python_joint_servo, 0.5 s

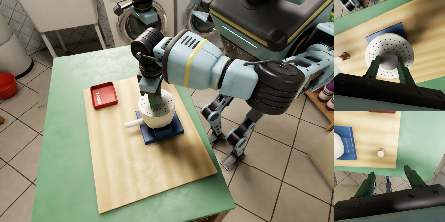R joints 146 49 -90 115 -67 100 -112, 429 -217 1054, 1 0 -100, 0 -100 0, 72. L joints 138 10 -96 77 108 -92 17, 538 11 996, -1 0 -100, 76 65 -1, 42. Torso joints 361. Base. Camera 752 424 1536, -32 -52 -80, -83 56 -4
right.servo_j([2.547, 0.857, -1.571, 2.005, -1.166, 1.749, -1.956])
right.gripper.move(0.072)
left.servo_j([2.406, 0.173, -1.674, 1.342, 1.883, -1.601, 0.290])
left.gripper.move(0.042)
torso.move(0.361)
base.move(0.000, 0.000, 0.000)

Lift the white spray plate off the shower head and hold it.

right.servo_j([2.548, 0.860, -1.570, 2.007, -1.166, 1.749, -1.956])
left.servo_j([2.490, 0.160, -1.786, 1.352, 1.974, -1.523, 1.391])
left.gripper.move(0.032)
